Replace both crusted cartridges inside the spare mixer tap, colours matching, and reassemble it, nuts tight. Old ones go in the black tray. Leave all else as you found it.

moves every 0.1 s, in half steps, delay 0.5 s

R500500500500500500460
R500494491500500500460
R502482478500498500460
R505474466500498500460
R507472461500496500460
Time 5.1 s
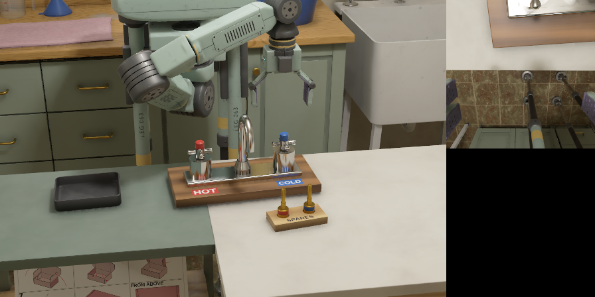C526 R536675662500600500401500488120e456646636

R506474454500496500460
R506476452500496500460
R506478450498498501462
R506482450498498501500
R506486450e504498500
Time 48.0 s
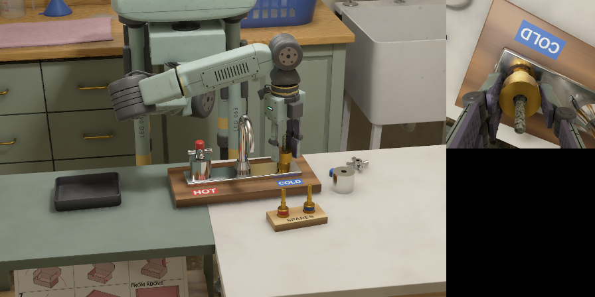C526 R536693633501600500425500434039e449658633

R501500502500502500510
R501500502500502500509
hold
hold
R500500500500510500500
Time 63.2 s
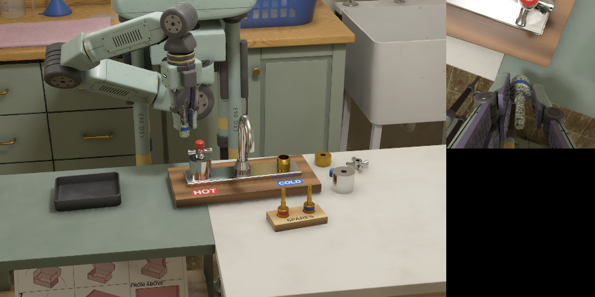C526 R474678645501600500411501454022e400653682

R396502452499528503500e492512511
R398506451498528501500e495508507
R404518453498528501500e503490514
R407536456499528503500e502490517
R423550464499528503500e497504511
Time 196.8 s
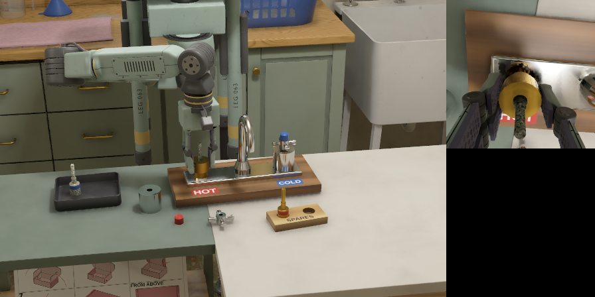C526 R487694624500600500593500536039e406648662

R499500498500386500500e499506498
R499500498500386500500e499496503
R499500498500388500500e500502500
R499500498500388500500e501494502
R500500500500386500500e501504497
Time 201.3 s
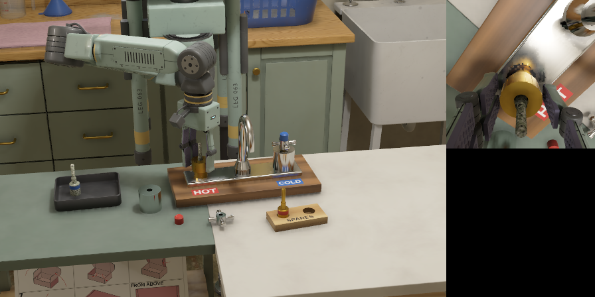C526 R487694624500600500570500428048e407638667

R500500500500500500486
hold
hold
hold
hold
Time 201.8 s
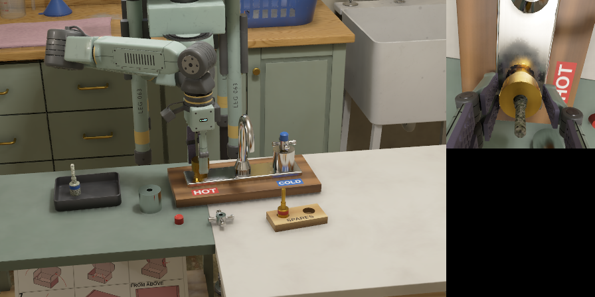C526 R487694624500600500527500404048e407639666

hold
R500500500500500500493
R500500500500500500504
R500500500500492500500
R500500500500456500500
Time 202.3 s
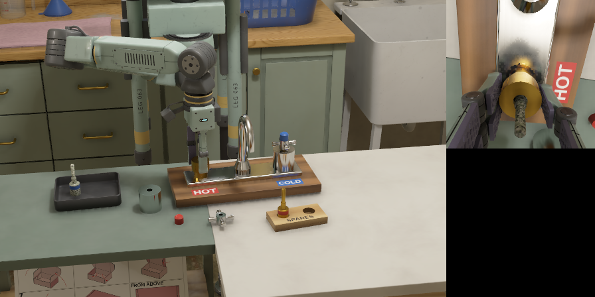C526 R487694624500600500527500404039e407639666

R500500500500416500500
R500500500500394500500e494550480
R500500500500390500500
R500500500500390500500e499516494
R500500500500388500500e500502500
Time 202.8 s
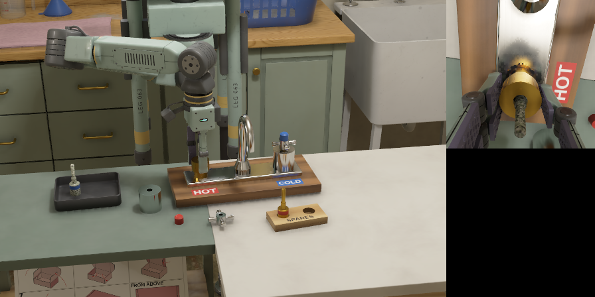C526 R487694624500600500529500404039e407639666

R500500500500390500500e500492504
R500500500500390500500e500500500
R500500500500388500500e499496503
R500500500500390500500
R500500500500392500500e500500500
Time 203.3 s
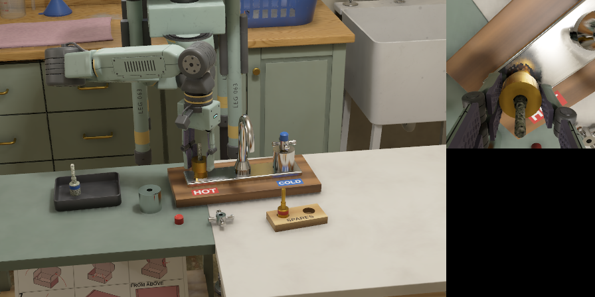C526 R487694624500600500596500471039e406648662

R500500500500388500500e501504497
R500500500500388500500e500490504
R500500500500388500500e502500499
R500500500500388500500e501494502
R500500500500390500500e501504497
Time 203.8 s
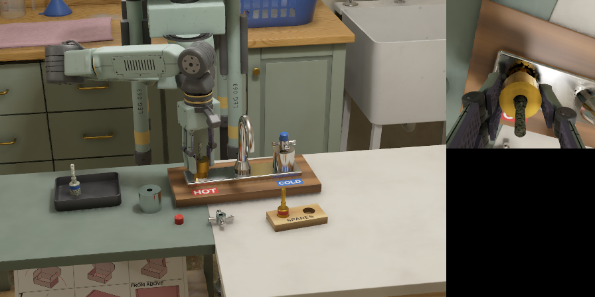C526 R487693624500600500583500556039e406648662

R500500500500392500500e503494501
R500500500500392500500e502500499
R500500500500390500500e503494501
R500500500500388500500e501504497
R500500500500390500500e500500500
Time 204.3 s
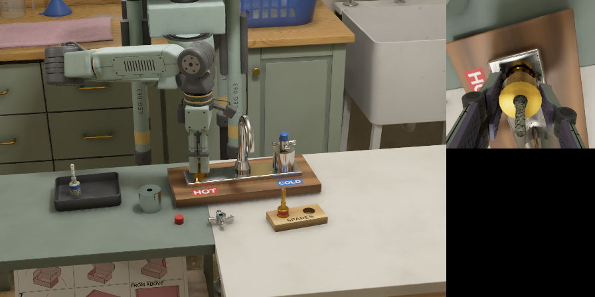C526 R487693624500600500497500600039e406648662

R500500500500392500500e501506497
R500500500500390500500e503494501
R500500500500396500500e501494502
R500500500500434500500
R500500500500472500500
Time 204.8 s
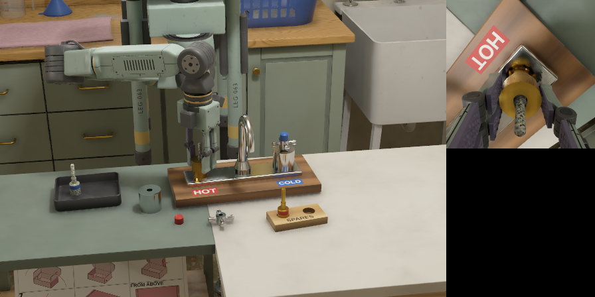C526 R487693624500600500415500552039e406647662

hold
hold
R500500500500500500510
R500500500500500500509
hold
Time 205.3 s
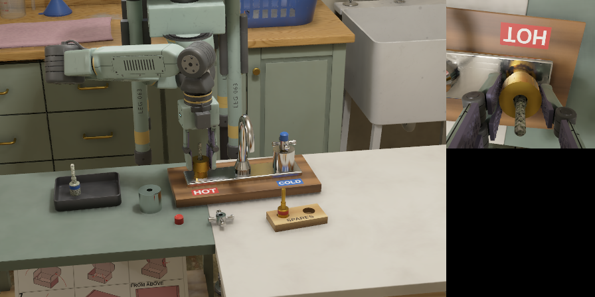C526 R487693624500600500405500469039e406647663

hold
R500500500500508500500
R500500500500544500500
R500500500500584500500
R500500500500604500500
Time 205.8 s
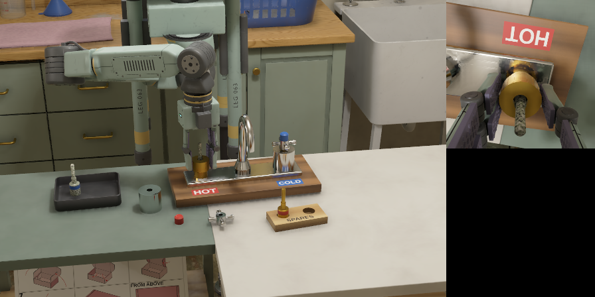C526 R487693624500600500406500467044e406648662

R500500500500610500500
R500500500500610500500e504474512
R500500500500608500500e502482508
R500500500500612500500e500500500
R500500500500610500500e500492504
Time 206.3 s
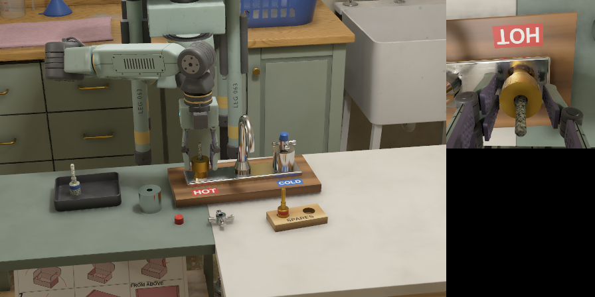C526 R487693624500600500400500497048e406644664

R500500500500610500500e501504497
R500498500500610500500e498500501
R500500500500612500500e496506500
R498500501498608501500e499496503
R500500500498608501500e498500501
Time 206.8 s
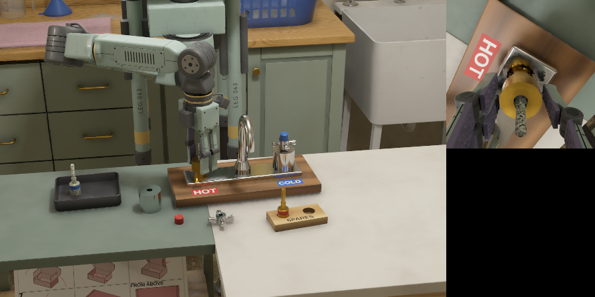C526 R487693624500600500443500582048e407637667

R500500500500610500500e499506498
R502500499499612498500e499506498
R500500500500610500500e501502497
R500500500500608500500e501494502
R500500500500608500500e501496502
